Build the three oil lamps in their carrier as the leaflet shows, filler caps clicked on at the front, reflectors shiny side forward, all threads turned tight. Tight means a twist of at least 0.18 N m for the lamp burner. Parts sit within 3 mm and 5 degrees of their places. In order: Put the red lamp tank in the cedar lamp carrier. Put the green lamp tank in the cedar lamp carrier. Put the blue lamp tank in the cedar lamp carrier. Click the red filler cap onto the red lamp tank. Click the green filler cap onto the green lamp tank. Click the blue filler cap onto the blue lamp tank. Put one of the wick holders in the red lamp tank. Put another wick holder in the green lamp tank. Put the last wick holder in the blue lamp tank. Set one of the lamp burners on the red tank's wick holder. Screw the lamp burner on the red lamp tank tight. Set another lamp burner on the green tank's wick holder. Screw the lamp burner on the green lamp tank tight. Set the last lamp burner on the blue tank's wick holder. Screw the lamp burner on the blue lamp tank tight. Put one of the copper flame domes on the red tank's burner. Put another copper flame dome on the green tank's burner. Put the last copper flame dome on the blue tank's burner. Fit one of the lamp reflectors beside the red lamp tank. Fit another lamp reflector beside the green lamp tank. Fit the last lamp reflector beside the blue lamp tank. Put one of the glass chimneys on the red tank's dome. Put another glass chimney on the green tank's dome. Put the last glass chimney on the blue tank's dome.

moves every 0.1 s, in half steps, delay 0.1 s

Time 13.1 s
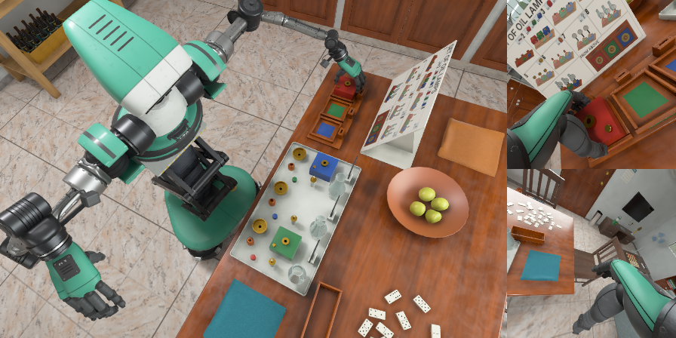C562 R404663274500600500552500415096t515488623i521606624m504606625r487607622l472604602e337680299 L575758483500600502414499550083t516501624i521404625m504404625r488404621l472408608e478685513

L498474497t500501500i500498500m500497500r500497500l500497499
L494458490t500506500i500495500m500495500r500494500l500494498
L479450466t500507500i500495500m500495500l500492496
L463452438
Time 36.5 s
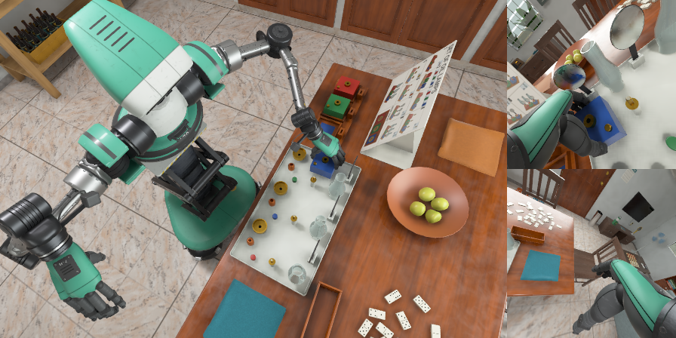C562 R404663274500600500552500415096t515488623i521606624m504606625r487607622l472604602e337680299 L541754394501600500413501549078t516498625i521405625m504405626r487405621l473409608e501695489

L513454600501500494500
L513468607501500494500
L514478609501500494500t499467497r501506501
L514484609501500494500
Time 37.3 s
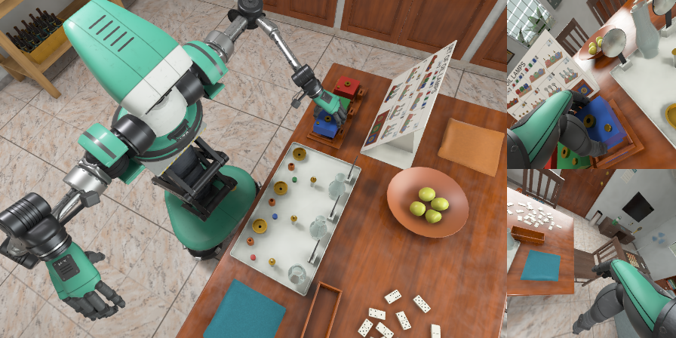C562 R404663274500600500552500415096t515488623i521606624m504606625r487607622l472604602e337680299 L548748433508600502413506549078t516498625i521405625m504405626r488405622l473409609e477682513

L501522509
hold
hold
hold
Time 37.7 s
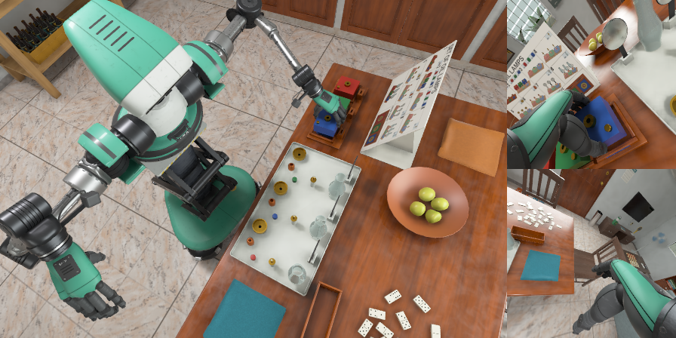C562 R404663274500600500552500415096t515488623i521606624m504606625r487607622l472604602e337680299 L548751434508600502413506549078t516498625i521405625m504405626r487405622l473409608e477682513

hold
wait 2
L499504498502500499500
L496510498503502498500
L496514498
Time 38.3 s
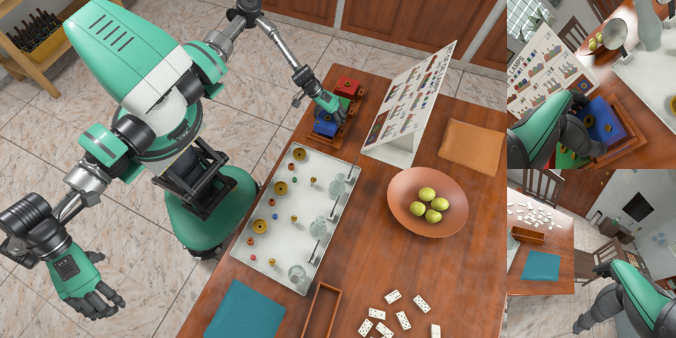C562 R404663274500600500552500415096t515488623i521606624m504606625r487607622l472604602e337680299 L548751434508600503413506549078t516498625i521405625m504405626r487405622l473409608e477682513

L497512499
L498508501
L497502499
L496500498
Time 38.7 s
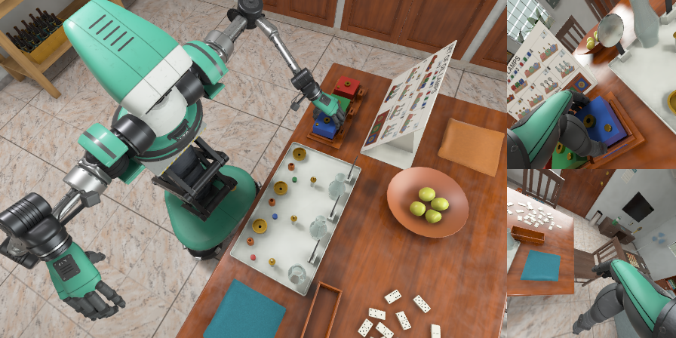C562 R404663274500600500552500415096t515488623i521606624m504606625r487607622l472604602e337680299 L547754434509600504413506550078t516498625i521405625m504405626r487405622l473409609e478682513

L497502499
L498504501498500504500t498467497i500519501
L503506501497500507500
L506508501496500509500
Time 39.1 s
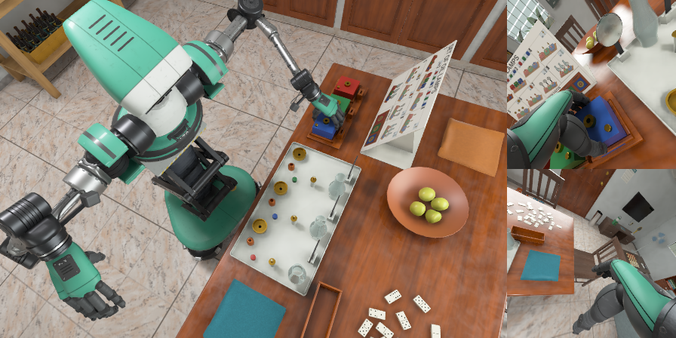C562 R404663274500600500552500415096t515488623i521606624m504606625r487607622l472604602e337680299 L547755434508600503413505550078t515498625i521405626m504405626r487405622l473409608e478682513

L506512501498500508500
L506512501498500508500
L504510502
hold
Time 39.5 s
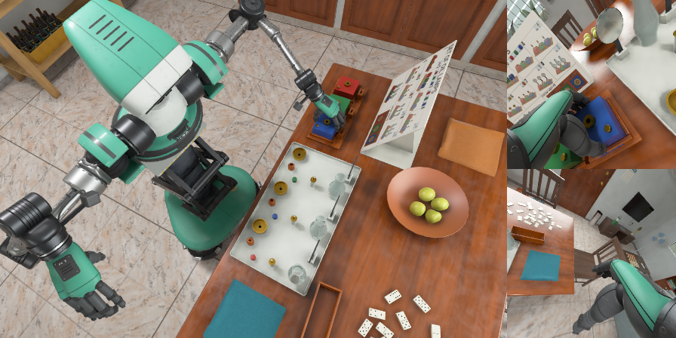C562 R404663274500600500552500415096t515488623i521606624m504606625r487607622l472604602e337680299 L548757434502600502413501550078t514498625i521405626m504405626r487405621l473409608e480683512

hold
L500500500
L500500500t501467497m501511499r501506501
hold
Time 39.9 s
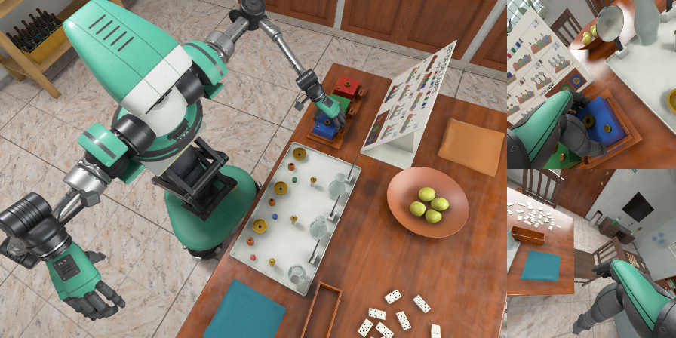C562 R404663274500600500552500415096t515488623i521606624m504606625r487607622l472604602e337680299 L548758434501600501413500550078t514498625i521405626m504405626r487405621l473409608e480683511

hold
Lt500483500i500509501m500506500r500503500
L500498500t499500500i499500500m499500500r499500500
L500496500t500501500i500499500m500499500r500499500l500499500
L500490500t500501500i500498500m500498500r500498500l500498499
L500476500t500501500i500498500m500498500r500497500l500497499
L498464501t500501500i500497500m500497500r500497500
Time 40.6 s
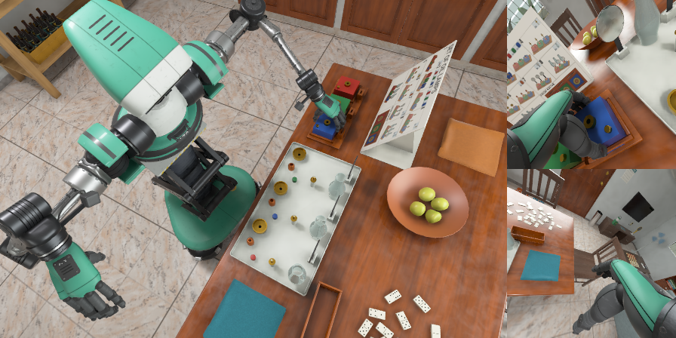C562 R404663274500600500552500415096t515488623i521606624m504606625r487607622l472604602e337680299 L548757434501600502413500550083t514501624i521404626m504404625r488404622l473409608e480683511

L498456501t500507500i500495500m500494500r500495500l500492497
L499458498m500496500l499492496
L500472500r500497500l499493497
Lt501501500
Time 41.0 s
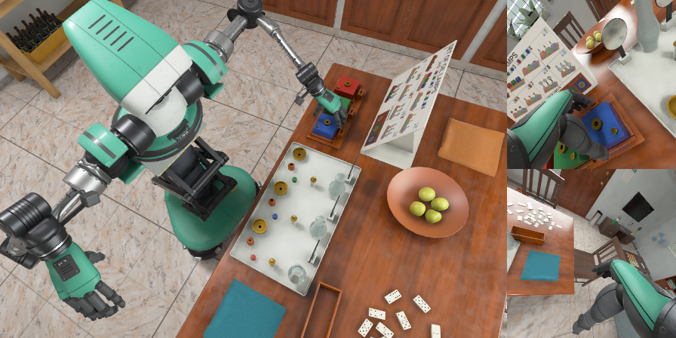C562 R404663274500600500552500415096t515488623i521606624m504606625r487607622l472604602e337680299 L548748434501600501413501550095t514508624i521398625m504398625r488398622l473403606e478681513

hold
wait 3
L500500500i500499500m500499500r500501500
Lt500501500i501498500m501498500r500520499l501507503
Lt500503499i502497499m501497500r501550484l503534504
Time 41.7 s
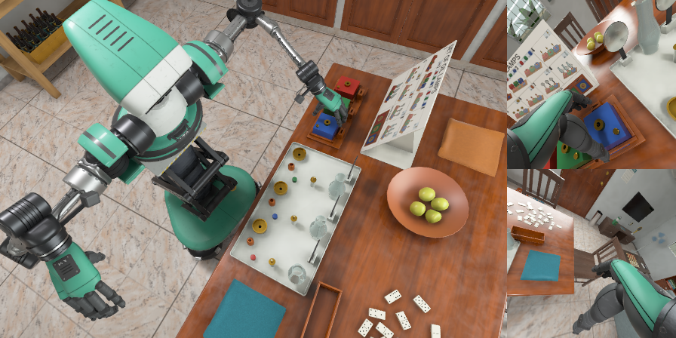C562 R404663274500600500552500415096t515488623i521606624m504606625r487607622l472604602e337680299 L548748434501600502413500550096t515509624i521398625m504398625r488397622l472399604e478681513

Lt500503499i502497499m502497500r502557459l507558483
Lm502497500r502538447l506551457
Ll504525455
Lm500499500
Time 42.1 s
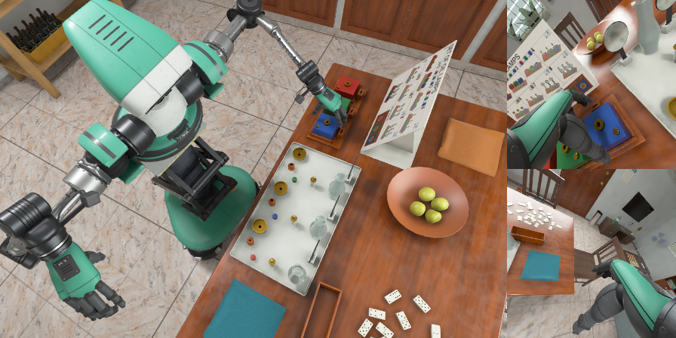C562 R404663274500600500552500415096t515488623i521606624m504606625r487607622l472604602e337680299 L548748434501600502413500550096t515512623i523395624m506394626r489459583l479459588e478681513

Lr500499497l500499491
Lr500500499
Ll500499497
Ll500500499
Ll500499499
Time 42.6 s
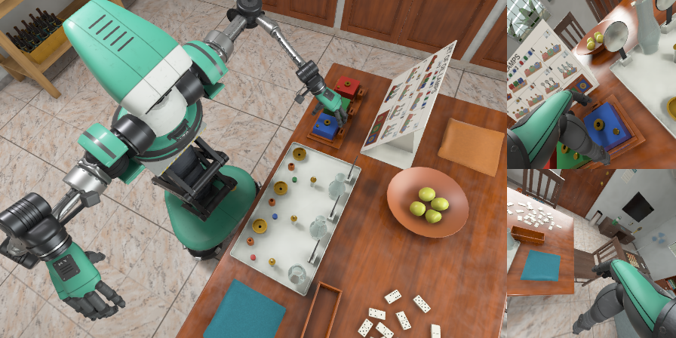C562 R404663274500600500552500415096t515488623i521606624m504606625r487607622l472604602e337680299 L548748434501600502413500550096t515512623i523395624m506394626r490460566l478461560e478681513

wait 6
L490498480500502500500t500494501i501504501m500502500
L477496460t500489501i501510501m500507500
L462496432500504500500t500485501i500514501m500512500
L451494415499506498500t500487500i500512500m500511500
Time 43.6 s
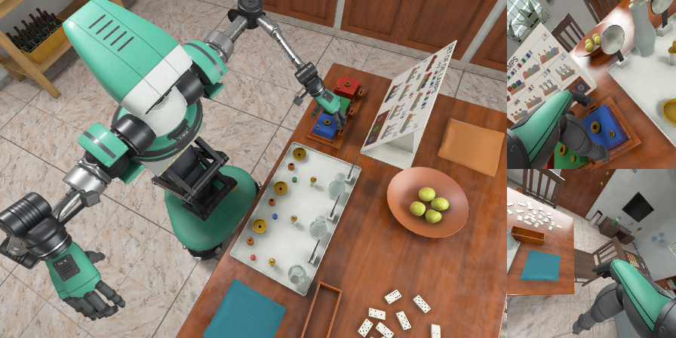C562 R404663274500600500552500415096t515488623i521606624m504606625r487607622l472604602e337680299 L546748430501600501414500550093t515506624i524400626m506396626r490460566l478461560e479682512

L445494405497508499500t500488500i500511500m500511500
L444494403497508499500t500487500i500511500m500512500
L443494401499506498500t500491500i500511500m500512500
L443492401499506498500t500494500i500510500m500512500
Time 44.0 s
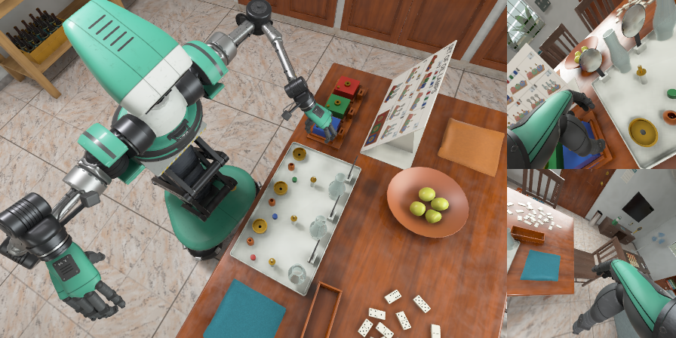C562 R404663274500600500552500415096t515488623i521606624m504606625r487607622l472604602e337680299 L533747410502600500416502555057t515487624i524418626m506414626r490460566l478461560e490687503

L443492401500508500500t500497500i500505500m500507500
L443494401498508501500t500497500i500503500m500506500e559528425
L443494401497506499500t500497500
L446492402499506498500i500503499m500503499l500500499
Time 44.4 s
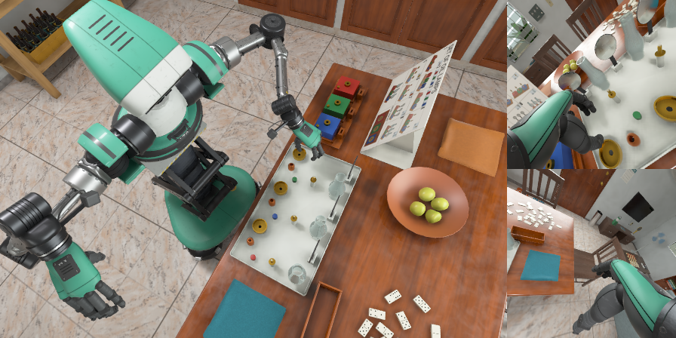C562 R404663274500600500552500415096t515488623i521606624m504606625r487607622l472604602e337680299 L521746390502600499419502559043t515483624i524425626m506424626r490460566l478461560e502693488

L443494401499508498500t501488498i499507499m500507498r500500497l500500498
L444494403499508498500t500499500i500499500m500501500r501500500l501500500
L441494402497506499500i500498500r500500501e532518393
L444494403497506499500e524512391
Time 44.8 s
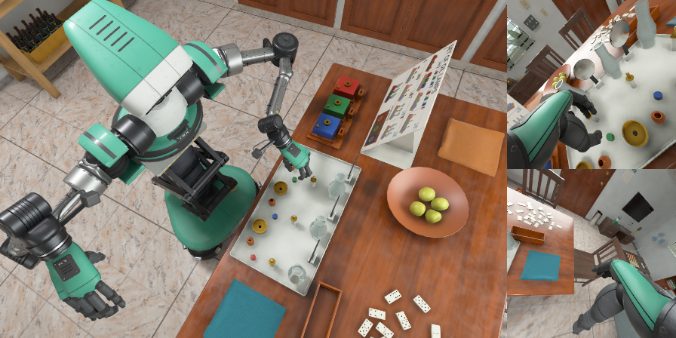C562 R404663274500600500552500415096t515488623i521606624m504606625r487607622l472604602e337680299 L510744370503600499422503562034t516477624i523428625m506428625r490460565l479461559e510699467

L444492403499508498500i500499500e514512387
L444494403499508498500m500499500e505512388
L443494401499506498500e498508388
L443494401497506499500
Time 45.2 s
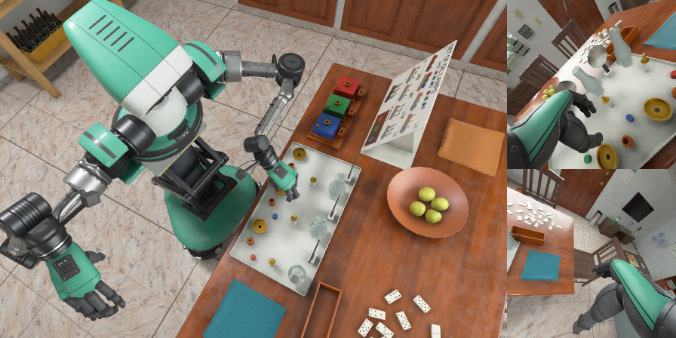C562 R404663274500600500552500415096t515488623i521606624m504606625r487607622l472604602e337680299 L498743350504600498425504566039t515480624i524426625m506426625r490460566l479461560e511701443

L444492403497506499500
L444492403496508498500
L444492403498508497500e466496401
L444496403499508498500e461494404
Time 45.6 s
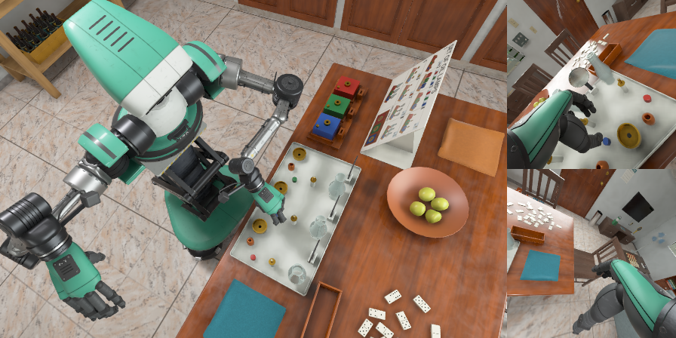C562 R404663274500600500552500415096t515488623i521606624m504606625r487607622l472604602e337680299 L486742330504600497428505570040t515480624i524426625m506426625r490460566l479461560e505702422

L445508405497506499500e454498411
L448530412497506499500e451510422
L458556429e454520442
L471578450497504499500
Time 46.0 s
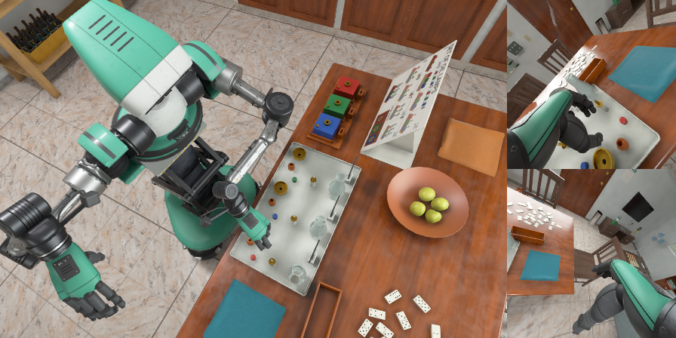C562 R404663274500600500552500415096t515488623i521606624m504606625r487607622l472604602e337680299 L476744313505600496431506572040t515480624i524426625m506426625r490460566l479461560e498702408

L485576472
L495560492
L500534500
L501514502
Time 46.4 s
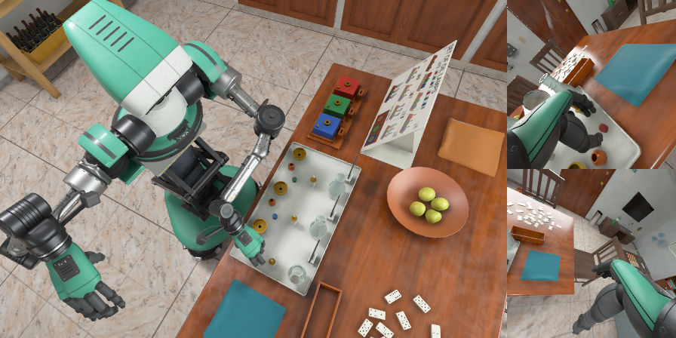C562 R404663274500600500552500415096t515488623i521606624m504606625r487607622l472604602e337680299 L471758306505600496432506573040t515480624i523426625m506426625r490460566l479461560e491708403

hold
hold
hold
hold
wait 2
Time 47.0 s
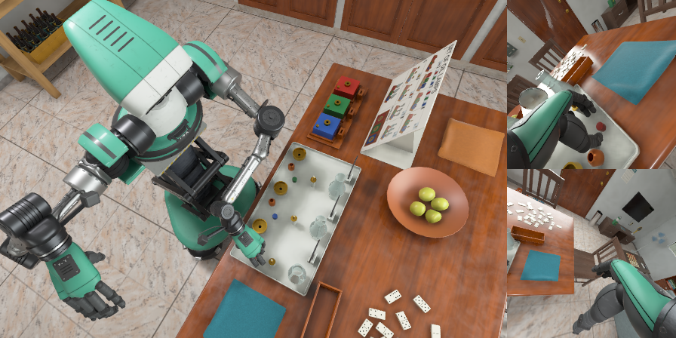C562 R404663274500600500552500415096t515488623i521606624m504606625r487607622l472604602e337680299 L471760306505600495432507573040t515480624i523426625m506426625r490460566l479461560e491709403

L503510501t500497500i500502500m500503500
L503522501t500495500i500504500m500505500
L503530501t500495500i500504500m500505500
L500528500t500496500i500504500m500505500
L500520500t500496500i500504500m500505500
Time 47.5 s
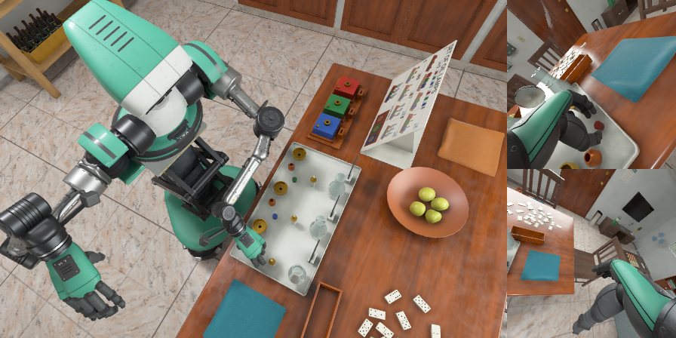C562 R404663274500600500552500415096t515488623i521606624m504606625r487607622l472604602e337680299 L472764306505600495432507573031t515476624i523430625m506430625r490460566l479461560e490711403

L500510500t500496500i500504500m500505500
L500504500t500496500i500504500m500505500
Lt500496500i500504500m500505500
Lt500496500i500504500m500505500
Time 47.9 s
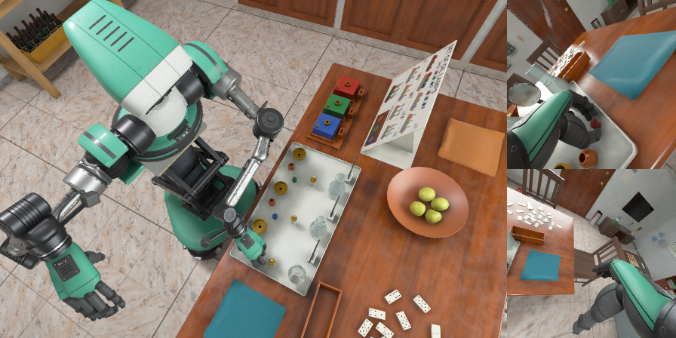C562 R404663274500600500552500415096t515488623i521606624m504606625r487607622l472604602e337680299 L472767306505600495432507573022t515472624i523434625m506436625r490460566l479461560e490712404

Lt500496500i500504500m500505500
Lt500496500i500505500m500505500
Lt499500500i500505500m500500499
Li500505500m500500499
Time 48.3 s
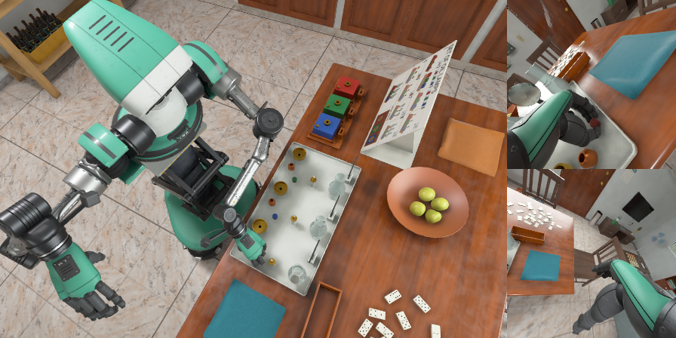C562 R404663274500600500552500415096t515488623i521606624m504606625r487607622l472604602e337680299 L472767306505600495432507573014t516469625i524440625m506441626r490460566l479461560e490712404

Lt500494498i500501499m500504498r500500499
Lt502485496i499504498m500508498r500500497l500500498
Lt502481494i499505498m500509497l500500497
L499500503t502483495i499506498r500500497
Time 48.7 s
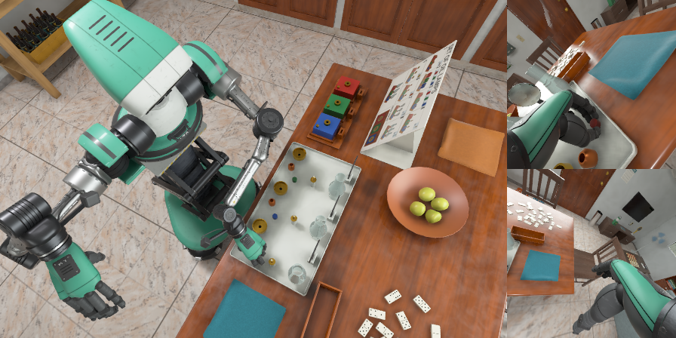C562 R404663274500600500552500415096t515488623i521606624m504606625r487607622l472604602e337680299 L472767306505600495432507573011t515467624i524441625m506442626r490460565l479461559e490712404

Lr500500497l501500497
Li498507497m499509496r500500497
Lr500500497l501499498
Lr500500497l500500498
